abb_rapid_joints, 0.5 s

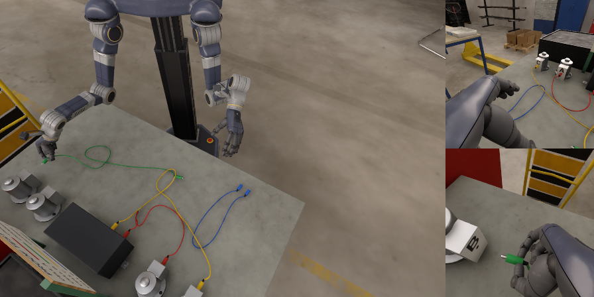R joints 37 30 -21 80 -16 -91 109, 518 -473 869, 49 1 -87, -44 -86 -26, 2, tips 17 34 106, 20 57 108, 7 45 63, -11 43 55, -23 42 51. L joints 25 21 4 115 32 -86 19, 511 276 1037, 37 -52 -77, -89 -43 -14, 96, tips 15 12 123, 21 -106 124, 4 -106 125, -13 -107 122, -28 -104 102. Torso joints 611. Base. Camera 1090 301 1838, -57 -1 -82, -3 100 1
T_ROB_R: MoveAbsJ [37.3,30.0,-20.9,80.0,-16.4,-90.7,108.7], vmax, fine, tool0;
T_ROB_R: g_MoveTo 1.5;
T_ROB_R: Set_thumb [16.7,34.4,106.1];
T_ROB_R: Set_index [19.5,56.6,107.8];
T_ROB_R: Set_middle [6.6,45.2,62.7];
T_ROB_R: Set_ring [-10.6,43.3,55.2];
T_ROB_R: Set_little [-22.6,41.5,50.8];
T_ROB_L: MoveAbsJ [25.4,20.7,4.2,115.1,32.1,-86.3,19.4], vmax, fine, tool0;
T_ROB_L: g_MoveTo 96.0;
T_ROB_L: Set_thumb [15.0,12.0,123.1];
T_ROB_L: Set_index [21.1,-105.6,124.2];
T_ROB_L: Set_middle [4.0,-106.2,125.3];
T_ROB_L: Set_ring [-12.6,-106.9,121.5];
T_ROB_L: Set_little [-28.1,-104.4,102.2];
Set_torso [611.1];
Set_base [0.0,0.0,0.0];

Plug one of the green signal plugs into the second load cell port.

T_ROB_R: MoveAbsJ [36.0,32.0,-20.4,75.6,-16.6,-89.4,111.5], vmax, fine, tool0;
T_ROB_R: g_MoveTo 0.0;
T_ROB_R: Set_thumb [18.7,44.4,101.1];
T_ROB_R: Set_index [20.5,46.5,101.8];
T_ROB_R: Set_middle [6.6,45.2,61.7];
T_ROB_R: Set_ring [-10.8,43.5,54.9];
T_ROB_R: Set_little [-21.6,42.5,49.9];
T_ROB_L: MoveAbsJ [25.4,20.7,4.2,115.2,32.1,-86.4,19.4], vmax, fine, tool0;
Set_base [0.0,-0.1,0.0];
